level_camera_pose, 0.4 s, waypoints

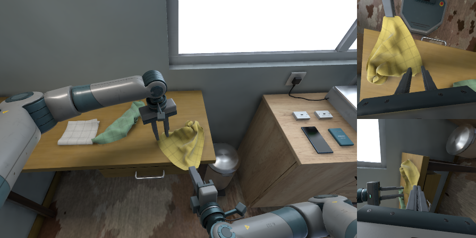R 52 615 280, -22 40 89, 3 91 -40, 2. L -70 602 434, 3 100 -4, -92 1 -39, 32. Base. Head -3 49. Camera 1488, 0 75 66, 100 0 0
R513654320478540589503591460002 L482650358503600496408501461032 B500500500 E500500

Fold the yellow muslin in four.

R513654320478540589503591460000 L483658358500600499408500461032
